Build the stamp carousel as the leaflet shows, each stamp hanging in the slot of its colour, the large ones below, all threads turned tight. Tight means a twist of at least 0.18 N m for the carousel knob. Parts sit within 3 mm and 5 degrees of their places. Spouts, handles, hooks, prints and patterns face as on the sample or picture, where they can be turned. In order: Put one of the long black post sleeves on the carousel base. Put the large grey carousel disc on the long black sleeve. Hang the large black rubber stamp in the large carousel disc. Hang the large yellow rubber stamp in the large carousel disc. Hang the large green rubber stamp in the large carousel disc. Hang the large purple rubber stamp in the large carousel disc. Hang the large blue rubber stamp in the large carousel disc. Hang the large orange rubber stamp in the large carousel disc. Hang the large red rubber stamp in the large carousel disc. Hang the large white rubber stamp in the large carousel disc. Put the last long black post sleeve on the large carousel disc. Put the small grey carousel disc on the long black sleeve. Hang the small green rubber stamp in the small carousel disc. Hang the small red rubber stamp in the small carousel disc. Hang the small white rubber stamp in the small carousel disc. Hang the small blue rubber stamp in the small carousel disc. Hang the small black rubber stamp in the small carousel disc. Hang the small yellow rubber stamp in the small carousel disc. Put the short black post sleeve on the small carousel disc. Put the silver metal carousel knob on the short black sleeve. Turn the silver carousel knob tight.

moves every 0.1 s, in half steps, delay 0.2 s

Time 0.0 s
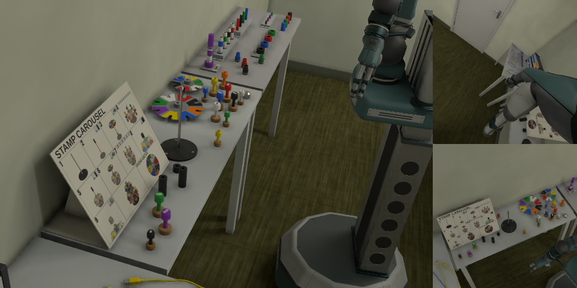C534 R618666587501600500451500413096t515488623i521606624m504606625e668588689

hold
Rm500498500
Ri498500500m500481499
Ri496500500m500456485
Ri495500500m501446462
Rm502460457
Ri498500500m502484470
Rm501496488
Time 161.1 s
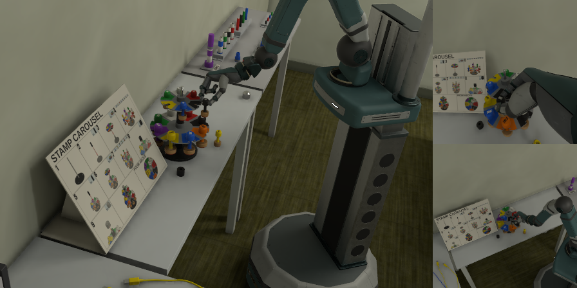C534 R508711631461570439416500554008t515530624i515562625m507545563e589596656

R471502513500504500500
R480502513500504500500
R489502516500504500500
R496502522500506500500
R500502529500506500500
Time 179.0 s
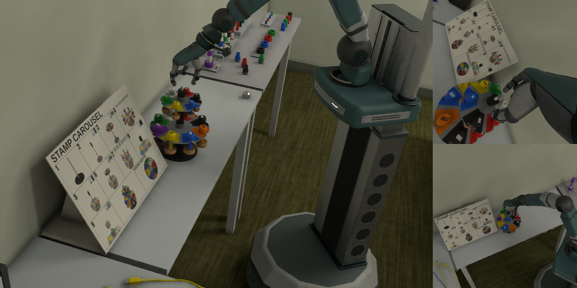C534 R491699641497600508404500474032t515515624i515579625m506544573e592595659

R555518601498526499500
R559524602498526499500
R561526600499526498500
R561526600499526498500
R561526600498528499500
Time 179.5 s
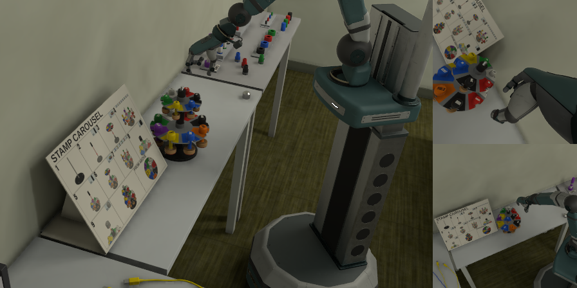C534 R505702665499600506400499495032t515514624i515579625m506544574e601591666

R561528600498530499500
R562530603498530499500
R562530603500530500500
R560532602500532500500
R559536602498532499500
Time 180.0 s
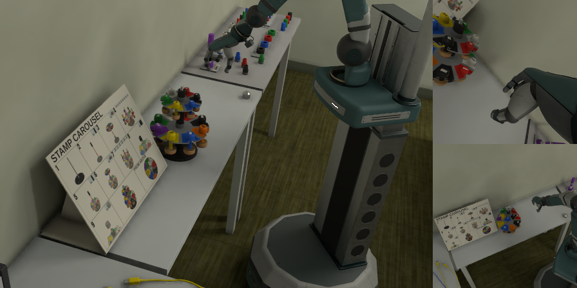C534 R521710690501600504402500521032t515514624i515579625m506544574e605590671

R559540602498532499500
R559546600500532500500
R558552597500532500500
R554558594500530500500
R553564592500530500500
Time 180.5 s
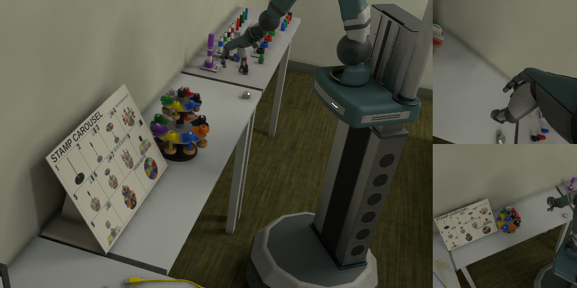C534 R536720714501600501412500548032t515514624i515579625m506544574e601592681

R552572587499528502500
R549576583499526502500
R545584575500524500500
R540586565500520500500
R528576547502514501500
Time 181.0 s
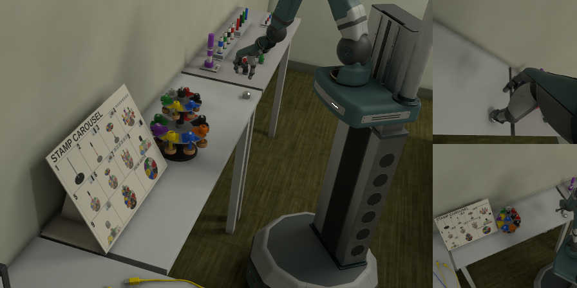C534 R548738734500600500427500569032t515514624i515579625m506544574e592603700

R517556528502508501500
R509532513
R505512505
hold
hold
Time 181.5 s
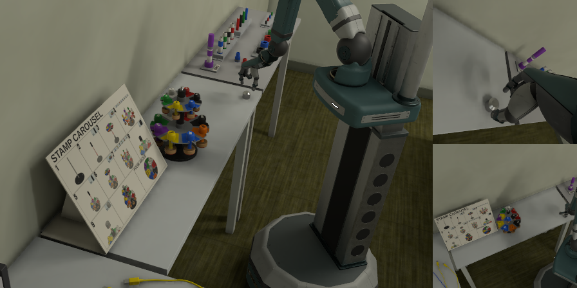C534 R553752743500600500434500575032t515514624i515579625m506544574e587613711

R500514500t500505500i500495500
R500528500
R500538500t500505500i500495500
R500538500t500504500i500496500
R500532500t500504500i500496500
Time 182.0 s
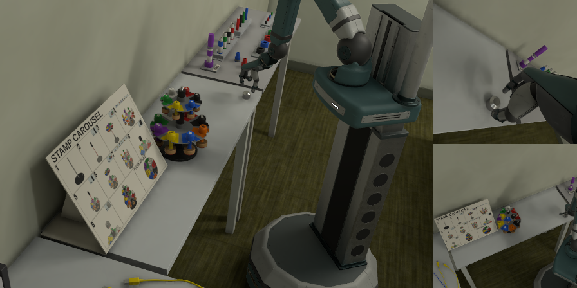C534 R553756743500600500434500575026t515518624i516575625m506544574e585617713

R500526500t500504500i500496500
R500514500t500504500i500496500
R500506500t500504500i500496500
Rt500504500i500496500
Rt500501500i500499500
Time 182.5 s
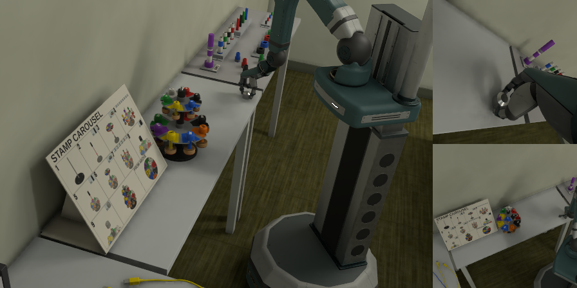C534 R553763743500600500434500575017t515524624i516569625m506544574e582623716

R499496498t500504499i500496499m500500499
R496480493500498500500t501508498i501492498m500500497
R490460483500494500500t501510498i501490498
R477442462500488500500t500509498m500500497
R464432442500482500500t500510498i501490498m500500497
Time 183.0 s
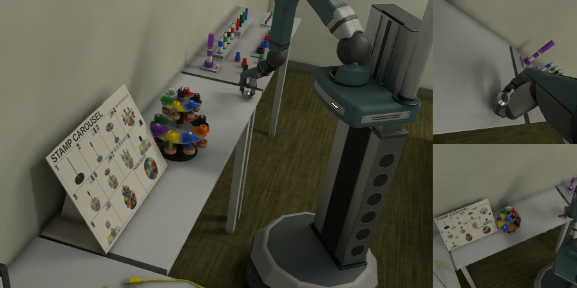C534 R553760742500600500433500574015t516526624i516567625m507544572e583619713

R456432427500478500500m500500497
R453438422500476500500i501490497m500500497
R450442419498476499500
R449444417498476499500m500500497
R447446414500474500500
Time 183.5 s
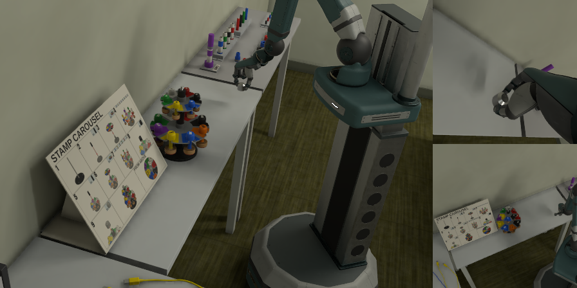C534 R543744726500600501421500561014t515526624i515567625m507544568e586605696

R447448414500474500500m500500497
R446448412498474501500
R446450412498474501500
R448452413498474499500m500501499
R446452412498474499500
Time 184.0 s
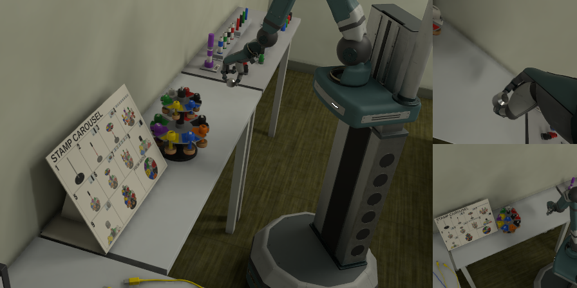C534 R530730705500600500409500541014t515526624i515567625m507544564e592596680

R446452412499476502500
R445452410499476502500
R445454408498476499500
R445456408498476499500
R445458408500478500500
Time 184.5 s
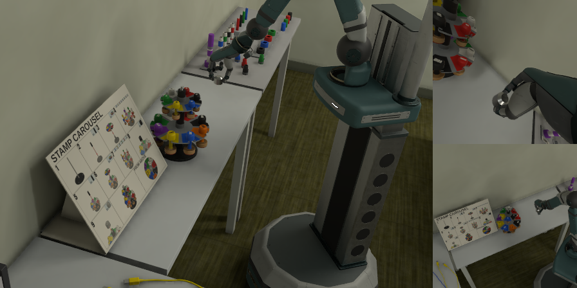C534 R517717683500600501402500520015t515526624i515567625m507545563e596593670

R445460408499478502500
R445460408499480502500
R447460408498480499500
R447458408498482499500
R449458409500482500500
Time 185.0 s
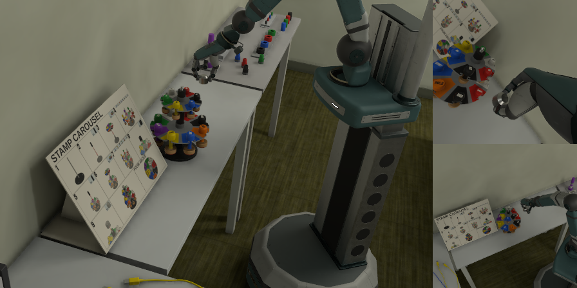C534 R503707661500600500400500500015t515526624i515567625m507545563e595593664

R452460414499484502500
R456466421499486502500
R469482441500490500500
R481498464500494500500
R490502483
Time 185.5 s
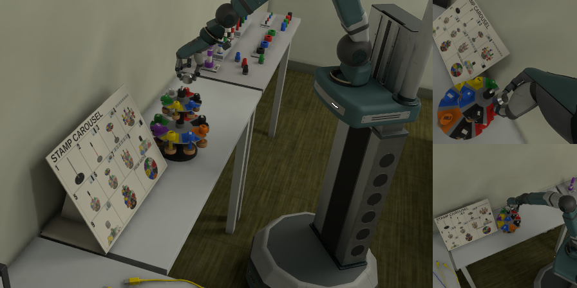C534 R490697640500600500401500485015t515526624i515567625m507545563e590595658

hold
R501500498
hold
hold
R500504500499500502500
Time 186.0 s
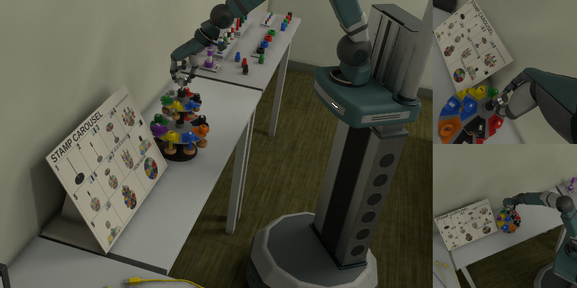C534 R489697637500600500401500483015t515526624i515567625m507545563e589596657

R501508502
R501510502
R500510500
R500510500
R500510500
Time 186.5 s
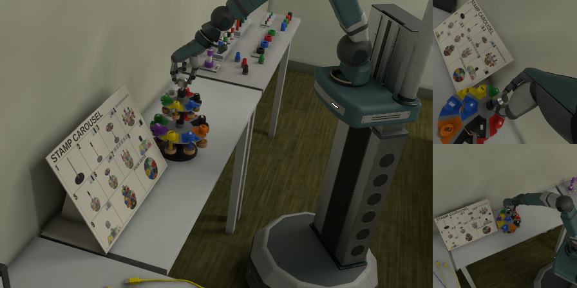C534 R489699637499600500401499484015t515526624i515567625m507545563e588596657

hold
hold
hold
R500504500
R500508500
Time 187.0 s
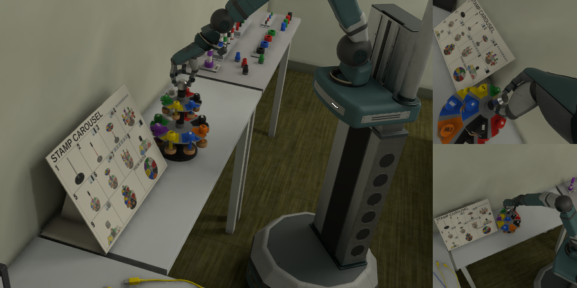C534 R489701637499600500401499484015t515526624i515567625m507545563e588597657

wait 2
Rt500507498i501492498
Rt500502500i500497500
Rt500499500i500501500
Rt500497500i500503500
Rt500495500i500504500
Rt500490500i500510500m500499505
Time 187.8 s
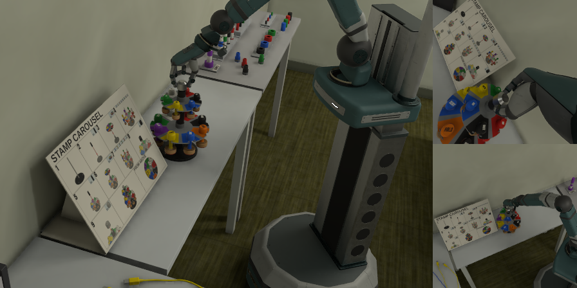C534 R489702637499600500401499484016t515525624i515569625m507545563e587597657

Ri500508500m500498507
Rm500499507
Rm500500506
hold
R502498501m500500503
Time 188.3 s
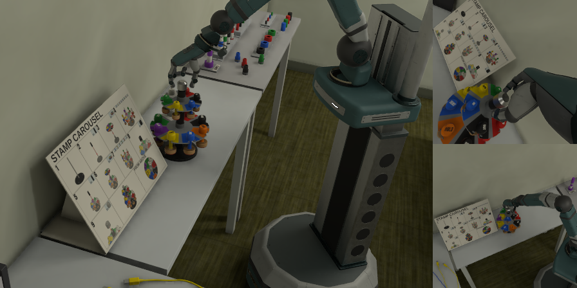C534 R489702637499600500401499484030t514515624i515578625m507543570e587597657

R512494503
R522488504501500498500
R520490510501502498500
R512496516
R512500522500504500500
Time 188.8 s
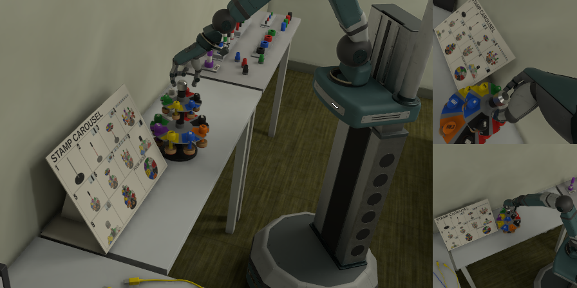C534 R492700637500600500401500484032t515515624i515581625m507543574e590596658

R522500525500504500500i501494500
R532500519i501493500
R537500508i501491500
R536500491500498500500i502491500
R532500476500494500500i502494500
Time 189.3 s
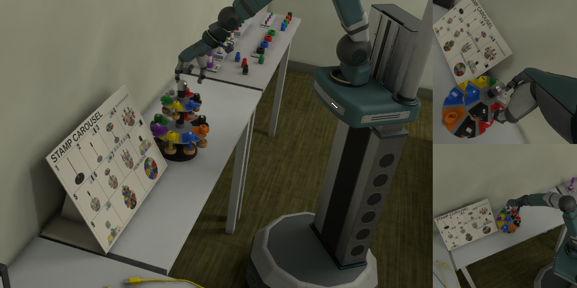C534 R496700643500600500401500487032t514515624i514582625m507543574e594593660

R517500468500492500500
R502502465500492500500i501500500
R486502469501494498500i500503500
R474502474i500505500
R466500486i499507500
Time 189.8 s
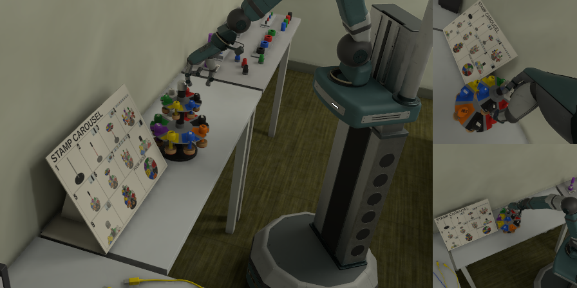C534 R501700637500600500402500482028t514515624i516573625m507543574e596593658

R463500500i499509500
R467500515499504502500i498508500
R475502530500508500500
R492502537500508500500i497501500
R506502537500508500500
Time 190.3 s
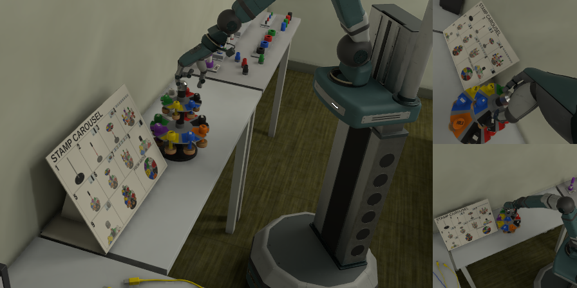C534 R493700635500600500402500482033t515515624i516582625m507543574e590595657

R521500529i499496500
R529500521i500494500
R535500508i502493501
R537500496500498500500i502491501
R529500479500494500500i503493500
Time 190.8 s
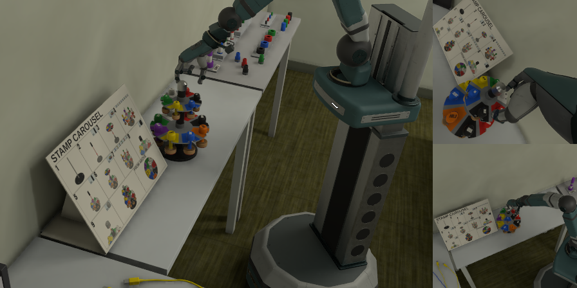C534 R496700643500600500401500486033t515515624i513584625m507543574e594593659

R516502467500492500500i502496500
R500502463500492500500
R487502465501494498500i501502500
R474500476i501504500
R466500486i500505500
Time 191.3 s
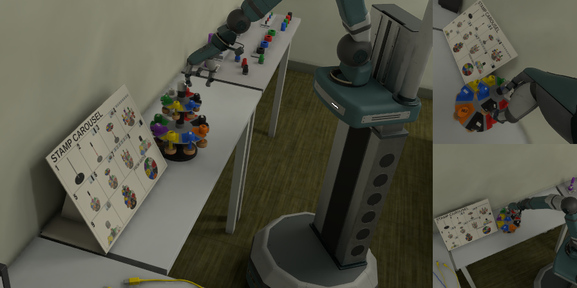C534 R501701637499600500402499482028t515515624i515573625m507543574e596593658

R465502500i499508501
R467502515499504502500i498508501
R477500529499506502500
R490502537500508500500i498501500
R506502537500508500500i498498499
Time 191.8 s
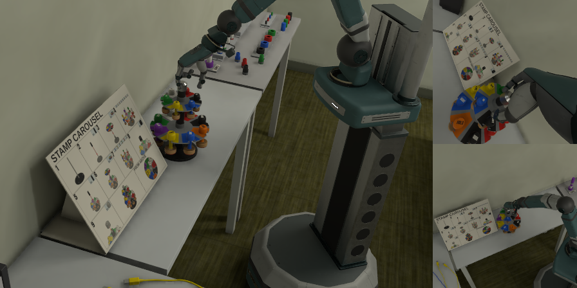C534 R493701635500600500402500482032t515515624i516582626m507543574e591595657

R520502531500506500500i499496499
R531500521i500494499
R536500512i501492500
R537500496501498498500i502491500
R531500478500496500500i503491500
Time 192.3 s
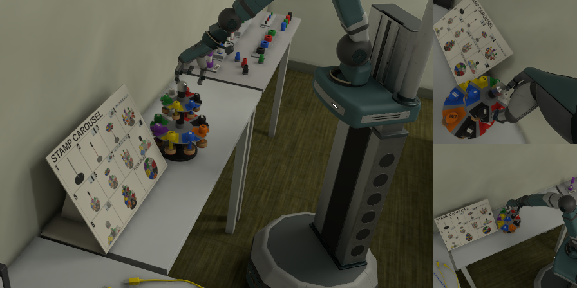C534 R496701642499600500401499486034t515515624i513584625m507543574e594593659

R517502468500492500500
R502502463500492500500
R486500467501494498500i501501501
R478500475501496498500i500503501
R481500486500498500500i500505501
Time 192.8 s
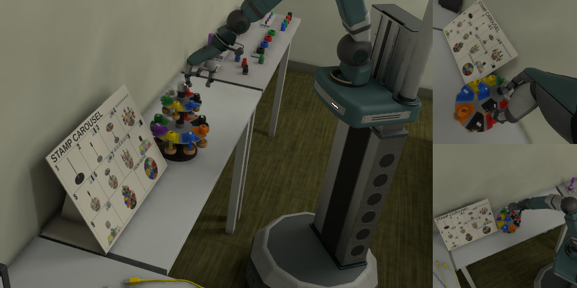C534 R501701636500600500402500482028t515515624i516573625m507543574e595593658

R491502495i499507500
Ri499507500
Ri499505500
R499500502
Ri498503500
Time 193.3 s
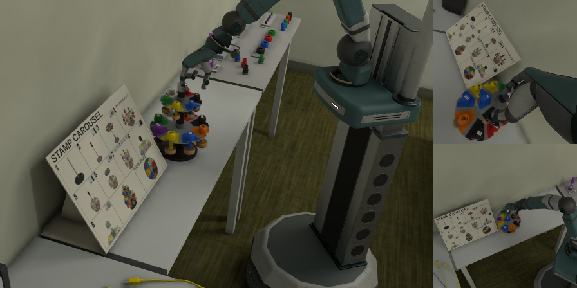C534 R498701634500600500402500480030t515515624i516577625m507543574e594594657

hold
Ri498503500
R491498504
R480498505
R474498511500502500500
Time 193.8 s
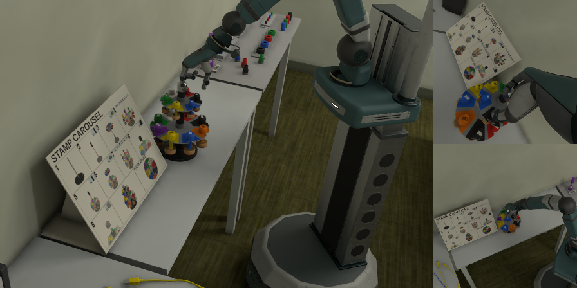C534 R498701633500600500402500480031t515515624i515579625m507543574e593594657

R476498520500504500500
R484500529500506500500i499499500
R492500535500508500500
R505500535500508500500i499495500
R516500532500506500500i500493499
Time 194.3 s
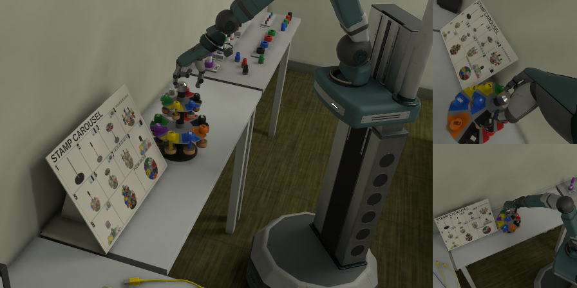C534 R493701637500600500402500483034t515515624i515584626m507543574e590595658

R505500526500506500500i501491499
R486500521i502490499
R473498492500498500500i502493500
R474500459500492500500i501500501
R496500447500490500500i500503501
